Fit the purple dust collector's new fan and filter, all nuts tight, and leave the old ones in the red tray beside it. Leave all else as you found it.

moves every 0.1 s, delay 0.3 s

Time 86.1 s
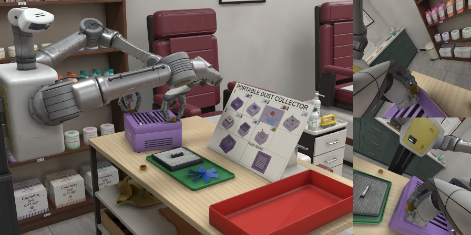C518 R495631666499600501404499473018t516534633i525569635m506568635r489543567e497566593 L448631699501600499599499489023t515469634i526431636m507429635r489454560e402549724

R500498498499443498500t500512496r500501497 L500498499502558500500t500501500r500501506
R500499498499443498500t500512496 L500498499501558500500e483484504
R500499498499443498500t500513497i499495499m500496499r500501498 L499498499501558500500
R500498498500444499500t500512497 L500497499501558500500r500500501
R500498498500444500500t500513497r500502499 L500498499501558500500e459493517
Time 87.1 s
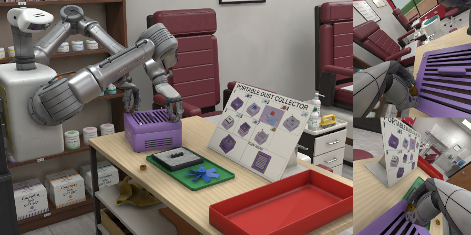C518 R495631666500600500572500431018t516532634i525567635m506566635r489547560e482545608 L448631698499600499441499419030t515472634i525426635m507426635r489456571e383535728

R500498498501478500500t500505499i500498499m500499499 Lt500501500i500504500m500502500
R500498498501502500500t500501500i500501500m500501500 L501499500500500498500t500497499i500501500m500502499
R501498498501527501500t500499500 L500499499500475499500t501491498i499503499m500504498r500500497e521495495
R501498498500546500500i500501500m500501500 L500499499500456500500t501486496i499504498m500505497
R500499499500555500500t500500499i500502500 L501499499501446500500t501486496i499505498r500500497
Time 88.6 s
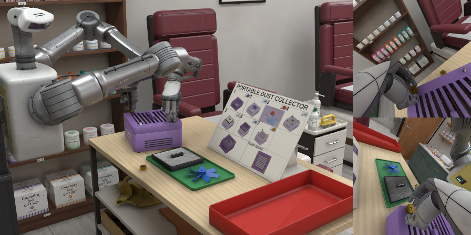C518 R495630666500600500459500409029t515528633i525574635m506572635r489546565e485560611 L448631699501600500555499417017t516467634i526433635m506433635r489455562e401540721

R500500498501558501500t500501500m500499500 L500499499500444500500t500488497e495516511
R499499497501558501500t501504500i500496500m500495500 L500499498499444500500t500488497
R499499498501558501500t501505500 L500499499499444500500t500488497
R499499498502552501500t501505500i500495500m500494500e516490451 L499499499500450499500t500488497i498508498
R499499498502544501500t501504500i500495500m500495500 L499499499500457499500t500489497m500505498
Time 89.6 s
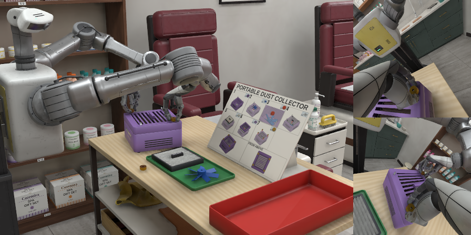C518 R495631665500600499417501555020t515532635i526567636m507569636r489543571e503559573 L448631699500600500573500568018t516467634i526432635m506434635r489453560e392553732

R499499499500443500500t500511497r500500497 L499498500501557500500t500502500i499498500m500497500e523489481
R498499499499443499500t500511497r500500497 L499498499501558500500t499504501i500496500m500496500
R498499498499443499500t500511497r500500497 L499498499501558500500t500503500m500496500
R499499498499443499500t500512497r500500497 L499498499502557500500i500498500m500498500e504484489
R499499499499443498500t500513497i499495499r500501497 L500498499502557500500m500498500r500502505
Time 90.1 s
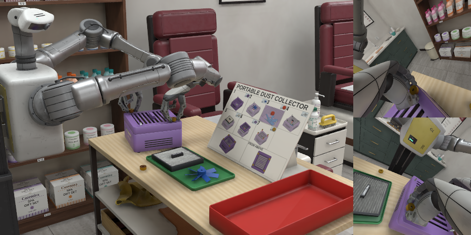C518 R495631666499600501404500472017t516535634i526568635m507569636r489543567e497566593 L448631699501600499599499489023t515469634i526429636m506430635r489453560e402550724

R499499498499444498500t500513496r500501497e477481524 L499498499502558500500t500501500r500503507
R499499498499444498500t500513496 L499498499501558500500r500503507
R499499498499443498500t501514496r500501498 L500498499501557500500m501500500r500501506e476486508
R500499498499443499500t501514496i499497499m500493497 L500498499501557500500
R500499498499443499500t501514496r500502499 L500498498501557500500r500500503
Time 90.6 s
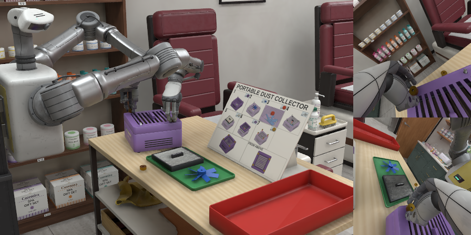C518 R495631666499600501475501403017t516533634i525566635m507567635r489544562e485561611 L448631699501600499540499408029t515471634i526426636m506426635r489456566e401541721

R500499498500444499500t501514496 L499499498501558499500i500502499e452498521
R500499498500444500500t500514496i500497499 L499499499501558499500t500497500i500505499m500504500
R500499498500444500500t500514496 L499499499500557499500i500505500m500505500
R500499497501449500500t500514496 L500499499500551499500t501497500e449509516
R500499497501457500500t500514496 L500499500500544499500t500497500i500504500m500505500
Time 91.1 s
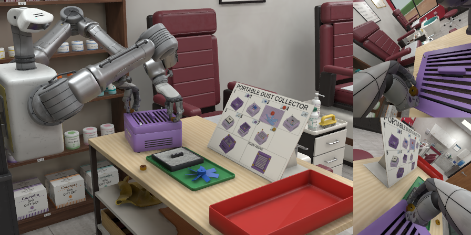C518 R495631666500600500572500430018t516533634i525566635m507567635r489546561e482545608 L448631698499600499440499420029t515472634i526427635m507427635r489456571e383536729

R501499497501472500500t500514496e507492481 L500499500500529499500i500504500m500499500
Rt500514496 L500499500500513498500t500499500i500501500m500501500
Rt500514496 Lt500493498i499502499m499503498r500500498
Rt500514496 Lt501488497i499504498m499506498r500500497
R500499498500500500500t500514496 Lt501487496i499505498r500500497
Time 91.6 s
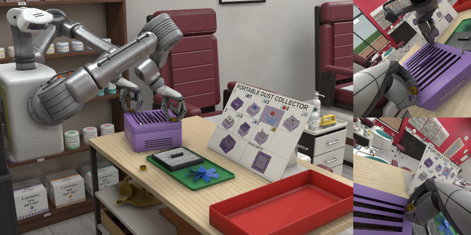C518 R495631666500600500600500498018t516533634i526566635m507567635r489547561e486536594 L448631698499600500402499481021t515469634i526434635m507431635r489456571e360539736

Rt500514496 Lt501487496r500500497
Rt500514496 Lt501486496i499505498m500505498r500500497
Rt500514496 Lt501487497i499505499r500500497
Rt500514496 Lt501487497r500500497
R500499498501505500500t500507498i500498499m500496498 L501499500500496500500t501487497r500499497
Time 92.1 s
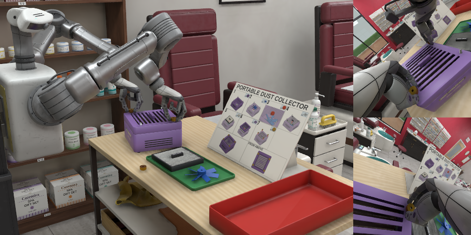C518 R495631666500600499600500499018t516533634i526566635m507567635r489547561e486536594 L448631698500600500402500482018t516468634i526434635m506433635r489456567e359539737

R501499498501513500500t500501500i500499500m500499500 L501499500500488500500t501487496r500499497
R501498498501527500500t500499500i500501500m500501500 L500499500501474501500t501486496r500499497
R501498498501543500500 L500499499501458501500t500486496r500499498e542493489
R500499499500553500500t500500499i500501500m500502500 L501499499501447500500t500487496
R500500499500556500500i500502500m500502500 L501499500501444500500t500487496r499498499e561495478
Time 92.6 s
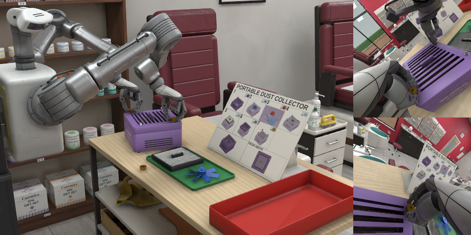C518 R495631666500600500599500486020t515532634i526567635m507568635r489547561e486536595 L448631698500600499405500470018t516468634i525435635m506433634r489455562e360539736

R500500499500557500500t500498499i500504500m500504500 L501499500502443501500t500487496
R500500499500558500500 L500499499502443501500t500486497
R499500499500557501500 L500499499501443501500t500486497
R499500499500557501500m500502500r500499503 L500499499501443501500t500486496e538511484
R499500499500557500500t500500501i500501501r500499505 L500499499501443502500t500486496i499505499
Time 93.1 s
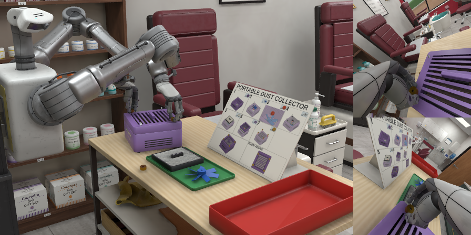C518 R495630665500600500544500410026t515529634i526570635m507571635r489547561e482547609 L448631699501600499471499404018t516468634i525435635m506433634r489453560e385536728

R500500498500557500500i500502501r500499506 L500499498501443501500t500486496
R500500498501557500500r500499506e517520484 L499500498500443501500t500487496m500506498
R499499498501557500500r500499505 L499500499500443501500t499488497i499506498m500507498
R499499498501557501500r500498504 L499499499500443501500t499488497e503519506
R500500497501558501500 L499500498500444500500t499488497
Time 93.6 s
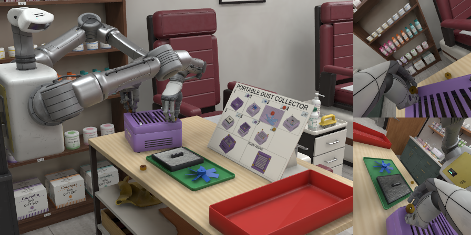C518 R495630666500600500444500417030t515527634i526573636m507574635r489545566e486563611 L448631699501600500569499427017t516467634i525434636m506432635r488453560e402543721

R500500497501558501500t501505500i500496500m500496500 L500500498500444500500t499488497
R500499498501558501500t501506500i500494500m500495500 L500500498499443500500t499488496e483513516
R500498498502554501500t501506500i500494500m500495500 L500500498499447499500t499489496
R499498498502546501500t501505500i500495500m500495500 L500500498500455499500t499489496
R500498498502528502500t500503499i499497499m500499499 L500499498499473500500t499494499i499504499m500504499
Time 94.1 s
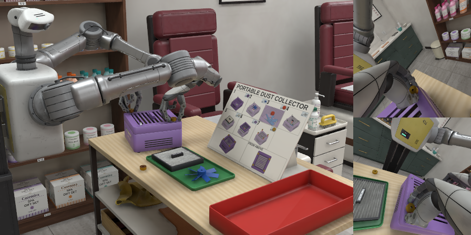C518 R495631666502600499400502506026t515530635i526571636m507572635r490543571e498564591 L448631699500600501597500523017t516466634i526434635m507432635r488453560e401552726

R500499498502504502500t501509497i499496498m499497498r500501499 L501499498499496500500t500499500i500499500m500499500
R501500499501480501500t501515495i499494497m499495497r500500497 L501499498499521499500t500499500
R500499499501459500500t501513496i499494498e490513542 L501498498500542499500t500500499i500499500m500499500
R499499499500447500500t501512497i499492498r500500497 L500498498500554500500t500501500i500499500m500499500
R499499499500443500500t501512497i498491498m500494498r500500497 L499498499501558500500m500498500
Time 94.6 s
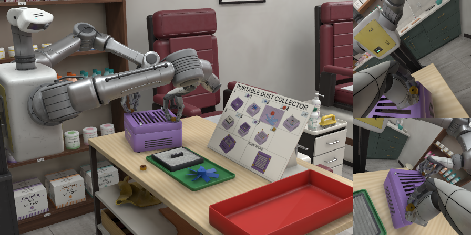C518 R495631665500600500414500550019t516533634i526568635m507568635r489544570e503561573 L448631699500600500577500564020t516468634i526433636m507431635r488453560e393554732

R498499499499443499500t500512497r500500497 L499499499501558500500t499505500i499497499m500495500e519487482
R498499499499444499500t500512496r500500497 L499498499501558500500t499503500i499496499m500495499r500502505
R498499498499443499500t500512496r500501497 L499498498501558500500i500496500m500497500r500501505
R498499498499443498500t500513496i499493498r500501497 L499498498501557500500t500501500r500501506e499484493
R499499499499443498500t500514496m501496499r500501497 L500498499502557500500m500501500r501501506
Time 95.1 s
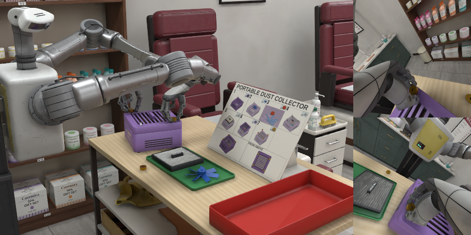C518 R495631666499600501410500457017t516534634i526568636m506568634r490543565e495566597 L448631699501600499596499473026t515470634i526429635m507427635r488453560e403550724

R499499498499443498500t500514496e481477516 L500498499502558500500m500501500
R499499498500443499500t500514496r500501498 L499498499501557500500r501502504
R500499498500443499500t500514496r499502499 L499497498501557500500r500501502e469488512
R500498498500443499500t500514496 L499498498501557500500
R500499498500443499500t500514496 L500499498501558500500
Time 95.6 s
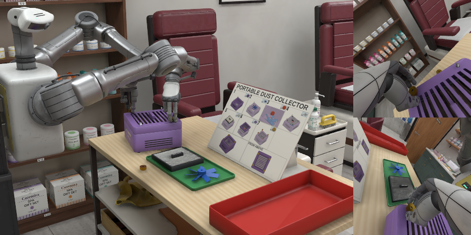C518 R495631666499600501492501400017t516533634i526567635m507567635r489545561e484559612 L448631699500600499524499403030t515472634i526426636m507426635r489456570e399541722

R500499498500443499500t500514496e502471481 L500499499500558499500t500498501i500504500m500503500e446501521
R501499498500443499500t500514496 L499499499500557499500t501495501i500506500m500505500
R501499497500447499500t500514496 L499499499500553499500t501496500m500505500
R501499497501455500500t500514496 L500499499500546499500t501495500i500506500m500505500
R501499498501473500500t500507498i499497499m500498499 L501499500500528499500t500498500i500501500m500501500
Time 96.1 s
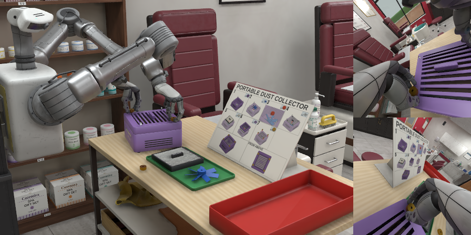C518 R495631666499600500582500443018t516533634i526567635m507567635r489547560e483543606 L448631699499600499428499431027t515471634i526428636m507428635r489457571e378537732

R501498498501497500500t500499500i500499500m499500500 L501499500500504498500t501493498i499503499m500502499r500500499e495500500
R501498498500521500500i500501500m500501500 L500499500500480499500t501487496i499504498m500504498r500500497
R501498498500540500500 L500499499500460500500t502484495i499506498m500505497
R500498499500551500500t500501500i500502500m501502500 L501499499500449500500t501485496r500500497e553494486
R500499499500555500500t500501500m500502500 L501499499501445500500t501486496i499507498m499505498r500500497
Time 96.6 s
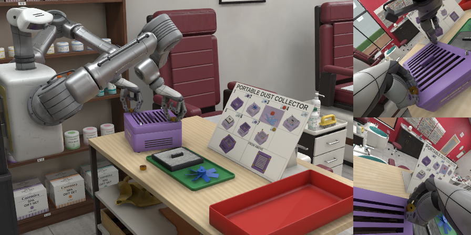C518 R495631666500600500599500485020t515531634i526567636m507567635r489547560e486537595 L448631699500600500405500470019t515468635i526433635m507432635r489457571e361540737

R500500499500555500500t500497499i500505500m500505500 L501498499502444500500t501486496r500500497
R500501498500555500500i500504500m500504500 L501499498502445501500t501486496r500500497e553503478
R500500499500555499500t500497499 L501499499501445501500t501485496r500499497
R499500499500555500500t500499500i500502500r500499503e502531510 L500499499501445501500t501486496r500499497
R499500499500555500500r500499506 L500499499501445501500t501486496r500499497
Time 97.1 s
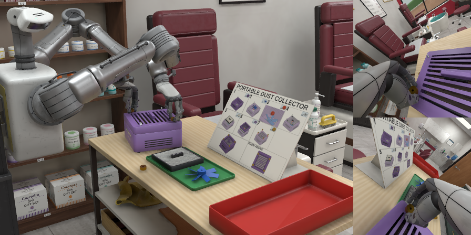C518 R495630666500600500547500412026t515529634i526571635m507571635r489547560e482547608 L448631699501600499468499405017t516467634i526434635m506433634r489456566e384538729

R500500498500555500500 L500499499501445502500t501486496r500499498e526517492
R500501498501555500500t500503501i500495500m500497501r501498508 L500499499500445501500t500486496r500499498e518515495
R500501498501555500500t501506501m500496501 L500499499500445501500t500486496r500499499e513509495
R500500498500551501500t501504500i500494500m500495500 L500499499500450501500t500486496r500499499e507507498
R500499497501545501500t501506500i500495500m500494500 L500499499500456500500t500487496
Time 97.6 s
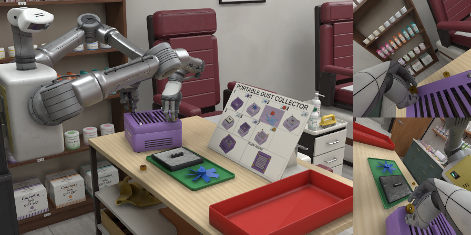C518 R495630666500600500450500414030t515527634i526574635m507573635r489545566e485561611 L448631699500600500564500423017t516466634i526434635m506433634r489455561e402544722

R499500498501532500500t500503499i499498499m500498499 L499498499500469500500t500488496m501506498
R499499498501515501500t501509498i499497499m499496498r500500499 L499496499500486500500t500488497
R500499499t501513496i499496498m499493496r500500497 L499495499t499488497
Rt501510497i499497499m499494497 L499496499t499492498i498505499m500504499
R499499499500496500500t500509498i499496499m500493498r500500497 L499497499500504500500t499492498
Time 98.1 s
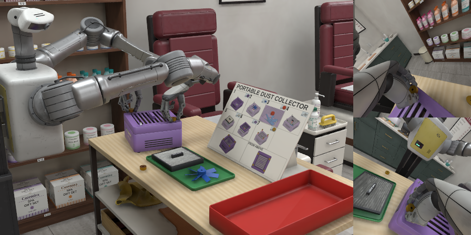C518 R495631666501600499404500471020t515532635i526567635m507569636r490544571e495566598 L448631699500600500599500487017t516466634i526433635m507432635r489454560e404548722

R499499499500489500500t500509498r500500497 L499498499500511500500t499492497
R499499499500475500500t500509498i500496499r500500497 L499498499500525500500t499492497m500505498
R499499499500459499500t500510497r500500497 L499499499500541500500t499492498e504488491
R499499499500449499500t500511497i500495499m499493497r500501497 L500499499500551500500t499491498i499506498
R498499499500446499500t500512496m499492496r500501497 L499498499500554500500t499489497m500505498
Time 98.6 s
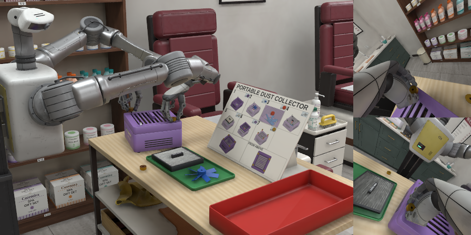C518 R495631665499600500408499461018t516534634i525567635m507568636r490544566e495566599 L448629699500600500597500476018t516466634i526433636m507432635r489454560e403547722

R499499499500445499500t500513496i499495498r500501497 L499498499501555500500t499487497i499507498m500506498
R499499499500445499500t500514496m500492497e483476512 L499498499501555500500t499487496e483485504
R499499498499445499500t500514496r499501498 L500498499501555500500t499487496
R499498498499445499500t500514496i499496499 L500498499500555500500t499486496
R499499498500445499500t500514496m500493497r500502499 L500499499500554499500t499486496
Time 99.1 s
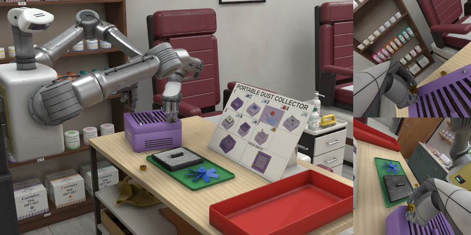C518 R495631666499600501477501403017t516534634i526566635m506568635r490545562e485561611 L448630699500600500537500407017t516466634i526433635m507433635r489454560e401539720

R499499498500445499500t500514496 L499499499500554499500t499486496
R500498498500445499500t500514496 L499498499500554499500t499486496
R500499498500445500500t500514496 L500498499499554499500t499486496
R500499497500449500500t500514496e509480472 L500499499499550499500t499486496
R500498497500456500500t499514496 L499499499499543499500t499486496
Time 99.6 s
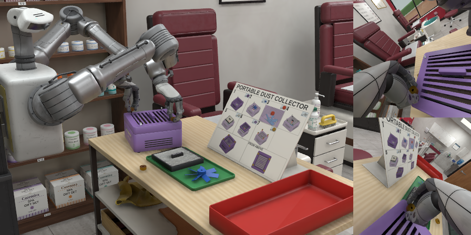C518 R495631666500600500570500429017t516533634i525566635m507567635r489547560e482546608 L448630699499600500441500419017t516467634i526434635m507433635r489454560e382535729

R500498497500469500500t499514496 L500498499499530499500t499486496
R500496497501485500500t499514496 L501499500499514499500t499486496e488503503
R501495497t499514496 Lt499486496
R501495497t499514496 L500499499t499486496
Rt499514496 Lt499486496
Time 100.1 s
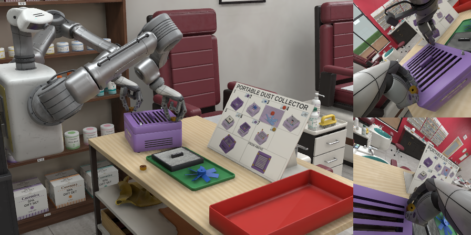C518 R495631666500600499600500497017t516533634i525566635m507567635r489547560e486536594 L448629699499600501402500481017t516467634i526434635m507433635r489454560e359540737

Rt499514496 Lt498486496
Rt499514496 Lt498488496i499505498m500504498
Rt499514496 Lt498487496m500505498
Rt499514496 Lt498486496
R501496498t498514496 L500496499t498486496
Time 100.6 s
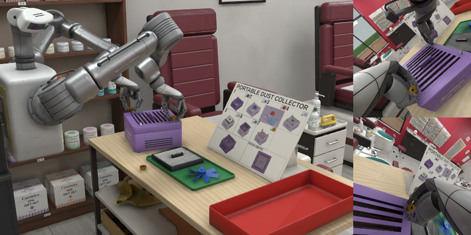C518 R495630666500600500600500498017t516533634i525566635m507568635r489547560e487535593 L448629699500600500402500482017t516467634i526434635m507433635r489454560e358540737

R501491497t498514496 L500492499500499500500t498486496
R502486497500502500500t498514496 L499487498500495500500t498486496
R503483496500504500500t498514496 L496483497500490500500t498489497m500504498
R506487494500505500500t497509497i500498499m500495498 L491482495501486500500t497491498i499504499
R510493492500505500500t497509497i500498500 L485485493501484500500t497490497
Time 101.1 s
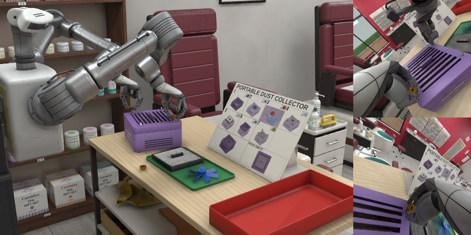C518 R495627666500600500600500497017t516533634i525566635m507568635r489547560e486535592 L448628699500600500402500480017t516466634i526434635m507433635r489454560e357539737

R517503489500506500500t497509497 L480489492500482500500t498489497i499505499m500505498
R523514486500508500500t497509498 L476493491500481500500t498487496i499506498
R528523484500511500500t497509498 L476499490500480501500t498487496m500506498e509490494
R531530482500513499500t497509498 L478505490501481501500t498487496e517491494
R532535481500514499500t497509497 L481511492501481501500t498487496e524496495
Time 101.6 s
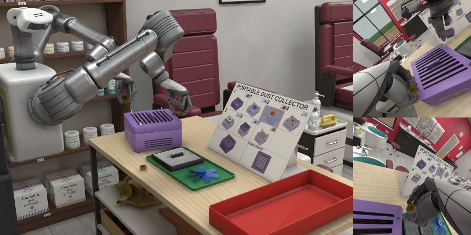C518 R501625662500600500599500487018t516533634i526566635m507568635r489547560e487533589 L441620697501600499411500454017t516466634i526433635m507433635r489454560e355535735

R531537482501514500500t497510497m500493498 L484517494501481501500t498487496e531501496
R529537483501514500500t497511497 L487522494500481501500t497487496e538505496
R526538484500513499500t497512497i500498499m499491497 L490525495500480501500t497487496e542509496
R520536487500511499500t497512496m499490496 L492526496500480501500t497487496
R512530491500509499500t497513496i499497499m499489495 L494526497501481501500t497487496
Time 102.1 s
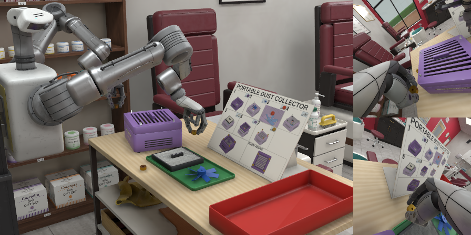C518 R518643653499600500593501464017t516534634i526565635m507569636r489547560e493545588 L431626693501600500433500426017t516466634i526433635m507432635r489454560e363532732

R506521495500507499500t497512496 L495525497501481501500t497487496
R502513498t496510497i500499500m500490496 L495525497500480501500t497488496
R500507499t498505499m500495499 L496525498500480500500t497488496
R499503499t500501500i501500500m500500501 L497526498501481500500t497488496
Rt500500499i500501500m500501500 L498525498501482500500t497487496
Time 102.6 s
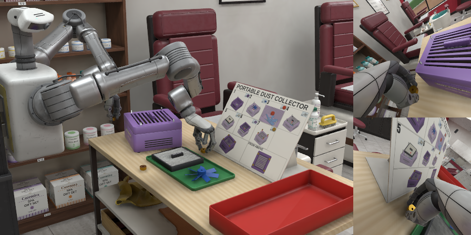C518 R526659648500600500585500448015t516535634i525564635m507569636r489547560e497558591 L428640692500600500464500407017t516466634i526433635m507432635r489454560e384539730

Rt500500499i500502500m500501500 L499524499500482500500t497487496e522523495
R499501499t500499500m500501500 L499521499500483500500t497487496e517521497
Ri500502500m500502500 L499518499500486500500t497488496e513520498
Rt499496500i500505500m500506500 L500515499500490500500t497488496
Rt499494500i500507500m500507500r500498505 L499512499500495500500t497488496
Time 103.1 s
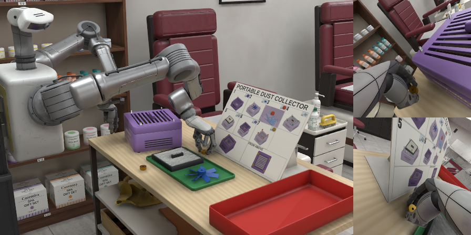C518 R526660648500600500585500448019t516533633i526565635m507570636r489547560e497560591 L427654692500600500498500400017t516466634i526433635m507433635r489454560e398552728

Rt499493500m500506500 L499508499500498500500t498494498i499503499m500503498
Rt499493501i500504501m500504500r500499506 Lt500500501i500500501m500501500
Rt499495501r500499506 L500501499t500501500i500499500m500499500
Rr500499505 Li500499500
Rm500498500r500498504 Li500498500m500499500
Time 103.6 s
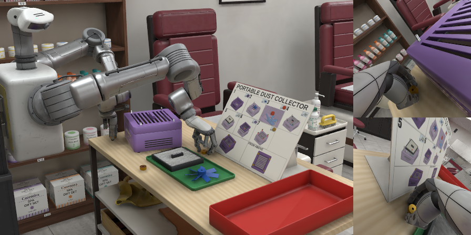C518 R526660648500600500585500448030t515528634i526572635m507576635r489545564e497560591 L427660692500600500511500401018t516467634i526433635m507432635r489454560e403560727

Rt500501500m500497500 Lt500501500i500498500m500498500
Rt500505499i499498499m500499499 Lt499505500i500494500m500495500r500500501
Rt501511498i499496499m500497499r500501498 L499500500t499506500i500492500m500494500r500502505
Rt501516496i499494498m500495498r500500497 Lt499507500i499492500r500501506
R499498499t501513497r500500497 L499499499t499506500i499494500m500498500r500501506
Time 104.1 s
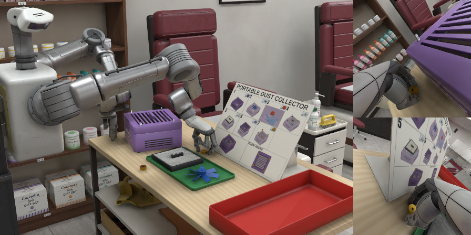C518 R526660648500600500585500448033t514525634i526574636m507575635r489543571e497560591 L427660692500600500511500401021t516468634i526432635m507430635r489454560e403560727

R499493499t499493502i501505501m500501501r500500502 L499494499r500501506
R499486499500499500500t498488503m500502502r500500503 L499488499500501500500t500501500i500499500r500501505
R499474499500496500500t498487503 L499480499500504500500t500496500m500501500
R499463499500492500500t500499501i500499501m500499501 L500474499500508500500t501490499i500504500m500504499r500500499
R499454499500488500500t501503500i500498500 L501470499500513500500t500498500i500502500m500501500r500500501
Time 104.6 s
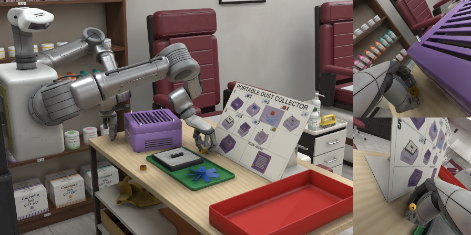C518 R526659648500600500586500448023t516533633i525571635m507573634r489543569e497559591 L427659692500600500511500401036t514476634i525423635m507425635r489456569e403559727

R500449499500485500500t501510498i499497499m500497499e496467479 L501468498500517500500t499500500i500500501m500501500
R500446499500483500500t501503499i500497499m500497499e495467476 L503467498500518500500t500497500i500502500m500503500r500500499
R499447499500483501500t500504499e495471475 L505467498500518500500t500499501m500502501r500500501
R499453499500485501500t500507499i500496500m500496499r500500498 L507467498500518500500t500502501i500501500m500499501
R500461499500488500500t501513497i499494499m500494498r500500497 L509468498500518500500t500497499i500504499m500502499r500501500
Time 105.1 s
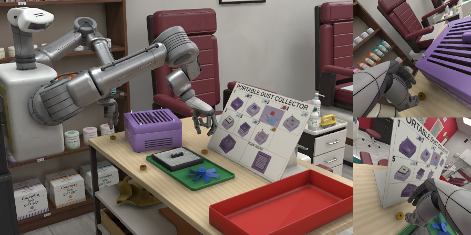C518 R526637648501600500594499466024t515532634i525572635m507572635r489543571e496545583 L427645692500600500489500401030t515471633i526424636m507427635r489456571e395548728

R500473500500492500500t501512497i499494499r500500497 L513469497500518500500t500499500i500501500m500501500r500501500e475479500
R500484500500495500500t499493501i500502500m500502501r500500502 L516471497500518500500t500499500i500499500m500501500
R500493499i501505501 L519474496500518499500t500496500i500501500m500502500r500499499
R499497499 L522478495500518499500t501490497i499505499m500505498r500500497
R499499499 L526483494500518500500t501487496i499507498m500507497r500500497
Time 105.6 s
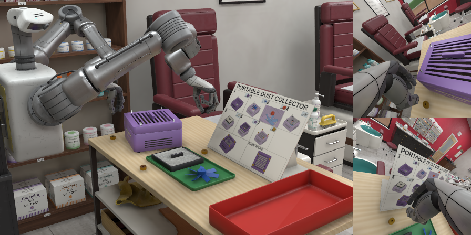C518 R526617648500600500599500488006t518544631i525565634m507566633r489543568e493533571 L433628690500600500457500410023t515468634i525428635m507430635r489457571e382535728

L529487494500518500500t499504501i500500501m500498501r500500502
L531491493500518499500
L531495493499519499500i501497501
L531498493499519499500e508506500
L532500493499518499500
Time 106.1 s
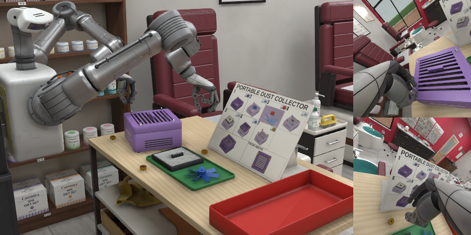C518 R526616648500600500599500489023t515531634i526570635m507570635r489543571e493532570 L446618688499600501430500429014t517463633i525431635m507433634r489457570e376531728

L532501493500518499500
L530502493500517499500
L526505494499515499500
L520507495499513499500
L512507497499509499500
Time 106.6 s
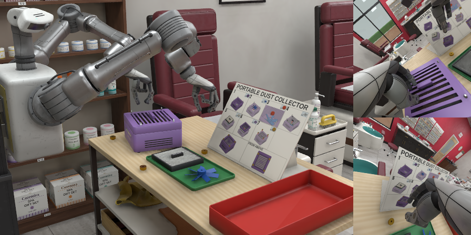C518 R526616648500600500599500489023t515531634i526570635m507570635r489543571e493532570 L464618684499600501410500457023t515469634i526429635m507430635r489456572e381533728

L505506498499505499500
L501504499
hold
hold
hold
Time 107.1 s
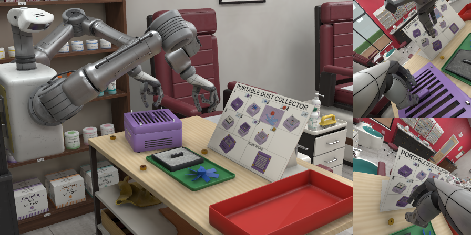C518 R526616648500600500599500489023t515531634i526570635m507570635r489543571e493532570 L472621682500600500404500474023t515469634i526429635m507430635r489456572e385538729

L499499499
hold
R499499500
L498499500
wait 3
L500504498
L501509498
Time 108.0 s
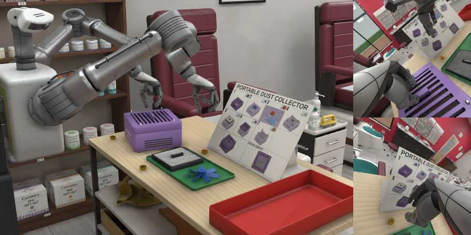C518 R526616648500600500599500489023t515531634i526570635m507570635r489543571e493532570 L471621683500600500404500473023t515469634i526429635m507430635r489456572e385538729

L501516498
L501521499t500498500m500502500
L500519499t501494500i500504500m500505500e510508499
L499512499m500505500e507504499
L499505499t501495500i500504500m500506500e504503500
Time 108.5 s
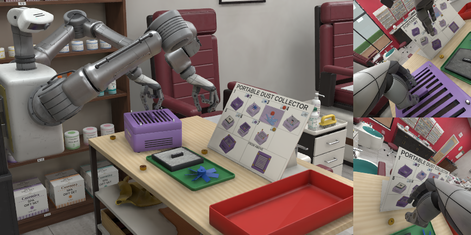C518 R526616648500600500599500489023t515531634i526570635m507570635r489543571e493532570 L472625682500600500404500473023t515469634i526429635m507430635r489456572e387540729

R498499499 Lt500501500i500504500m500506500e503503500
L499500499t500501500i500504501m500506500
Li500504501m500506500
Li500505500m500500499
Li500507499
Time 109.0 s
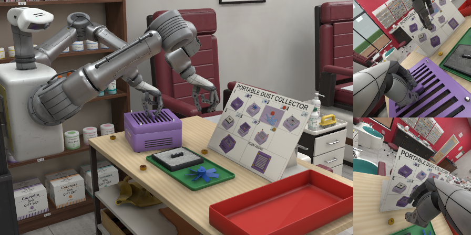C518 R525616648500600500599500489023t515531634i526570635m507570635r489543571e493532570 L472631682500600500404500473012t516464635i526434635m507437636r489456572e389542729

Li500507499
Lt501493499i499503499m500504499r500500499
Lt502483495i498507497m499509497r500500497
Lt503475491i497511495m499512495
Lt503473489i497513494m499512494r500500497
